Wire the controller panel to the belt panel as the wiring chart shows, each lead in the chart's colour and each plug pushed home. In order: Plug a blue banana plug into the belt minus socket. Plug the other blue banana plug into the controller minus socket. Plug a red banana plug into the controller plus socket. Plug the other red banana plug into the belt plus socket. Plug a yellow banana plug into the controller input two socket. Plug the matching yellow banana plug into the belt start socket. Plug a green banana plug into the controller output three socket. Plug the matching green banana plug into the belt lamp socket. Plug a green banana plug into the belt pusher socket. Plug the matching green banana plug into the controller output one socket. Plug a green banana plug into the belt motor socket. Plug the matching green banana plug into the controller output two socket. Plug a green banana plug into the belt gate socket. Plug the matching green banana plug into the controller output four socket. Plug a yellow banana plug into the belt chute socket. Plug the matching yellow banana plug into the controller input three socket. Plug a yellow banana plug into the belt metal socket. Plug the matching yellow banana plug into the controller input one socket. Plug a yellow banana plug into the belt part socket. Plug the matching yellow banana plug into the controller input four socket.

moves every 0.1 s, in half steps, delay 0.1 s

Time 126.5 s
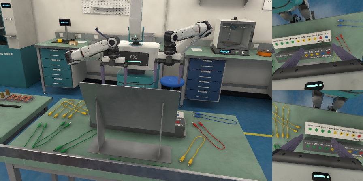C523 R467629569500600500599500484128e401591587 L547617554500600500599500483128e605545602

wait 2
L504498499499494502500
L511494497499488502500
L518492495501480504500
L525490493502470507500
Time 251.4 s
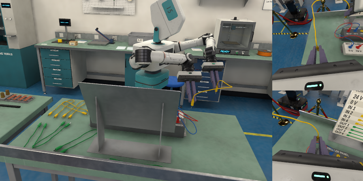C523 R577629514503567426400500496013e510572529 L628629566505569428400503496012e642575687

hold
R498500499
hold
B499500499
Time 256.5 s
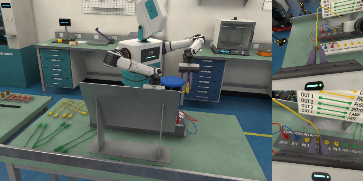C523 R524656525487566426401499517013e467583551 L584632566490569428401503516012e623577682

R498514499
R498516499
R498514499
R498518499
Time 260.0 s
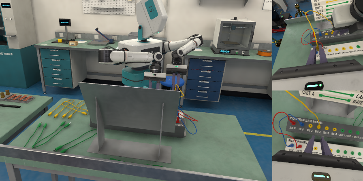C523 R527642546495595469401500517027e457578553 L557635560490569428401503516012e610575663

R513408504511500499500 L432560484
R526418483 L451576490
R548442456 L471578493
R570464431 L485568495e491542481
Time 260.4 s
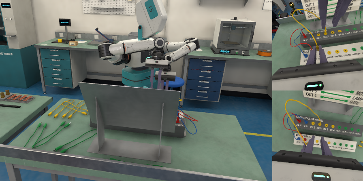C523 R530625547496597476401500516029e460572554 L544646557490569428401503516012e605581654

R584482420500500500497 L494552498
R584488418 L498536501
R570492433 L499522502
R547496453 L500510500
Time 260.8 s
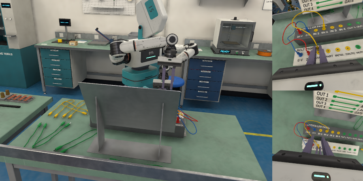C523 R549618529495597478401499517033e482569556 L542659557490569428401503516012e603590651

R524498474 L500502500
R510500486
hold
hold
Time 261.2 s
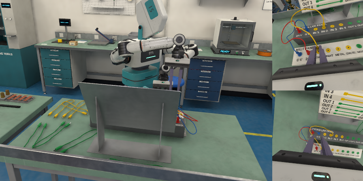C523 R554618525495597477401499517031e486569557 L542660557490569428401503516012e603590651

L500500500
hold
hold
L502502501
L502504499
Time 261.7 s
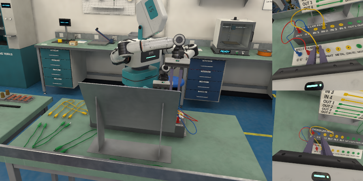C523 R554618524496597476401500516031e486569557 L542660557490569428401503516012e604590651

L502504499
L500506500
L500510500
L500512500
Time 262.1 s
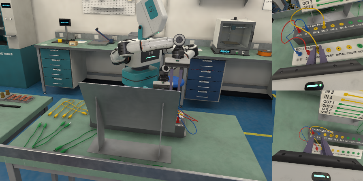C523 R554618524496597476401500516031e486569557 L542661556490569428401503516012e604591651

L500512500
L502516501
L501514498
L501514498
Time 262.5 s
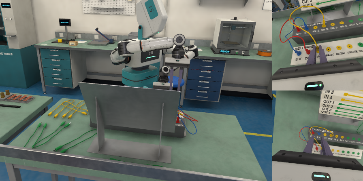C523 R554618525496597476401500516031e486569557 L542663557490569428401503516012e604592651

L501514498
L501518498
L502520499
L502522499
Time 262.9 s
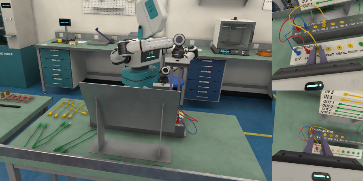C523 R554618525496597476401500516031e486569557 L542664557490568427401503516012e604594651

L502522499
L502526499e492502493
L502530499e492504493
L501502498502500499500e500500500
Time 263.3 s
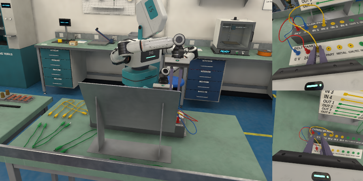C523 R554618525496597476401500516031e486570557 L542665557490567426401503517012e604595651

L501502498504500499500e502504501
Le497500497
hold
hold
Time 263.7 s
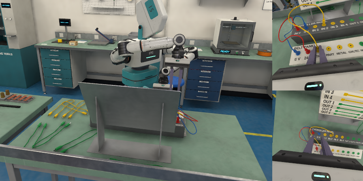C523 R554618525496597476401500516031e486569557 L542665556490568427401503517012e604595651

hold
L502504499502500501500
L502510499
L502514499
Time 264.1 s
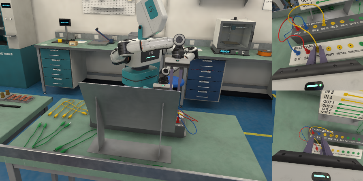C523 R554618525496597476401500516031e486569557 L542665556489568427401502517012e604595651

L502518499
L502524499
L502528499
L502534499
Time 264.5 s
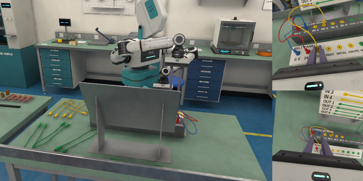C523 R554618525496597476401500516031e486569557 L542665556489567426401503517012e604596651

L502538499
L502542501
L501504496502500501500
hold
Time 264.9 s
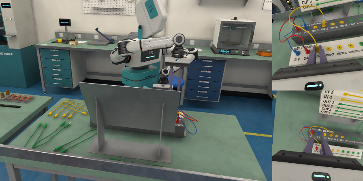C523 R554618525496597476401500516031e486569557 L542665556489565425401503517012e605598651

hold
hold
hold
hold
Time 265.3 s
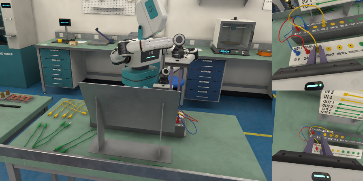C523 R554618525496597476401500516031e486569557 L542665556489566426401502517012e605597651

L501502498
hold
hold
hold
L500500500
hold
hold
hold
L500500500500500500515
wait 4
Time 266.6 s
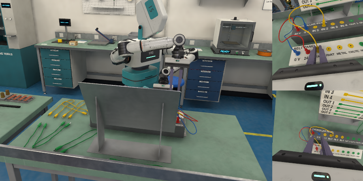C523 R554618524496597476401500516031e486569557 L542665556489566426401502517018e605597652

hold
R500500500500500500494
R488500497498502499500 L501498504504500499500
R474502490496506501500 L503492511509500498500
R449502481493512502500 L503480524518500497500
